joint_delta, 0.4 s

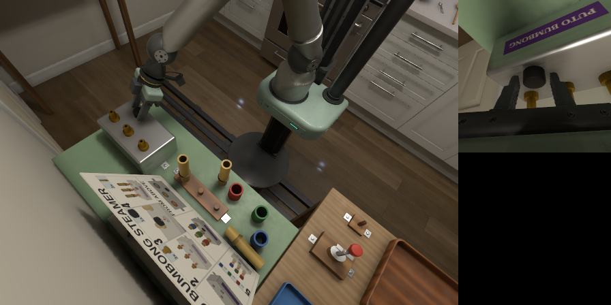R joints 23 25 -5 110 21 17 -26, 565 -253 110, 45 -16 -88, 34 94 0, 46. Torso joints 510. Camera 759 230 713, -42 -26 -87, -68 73 11

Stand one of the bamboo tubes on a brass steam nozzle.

R471453476516479530525500
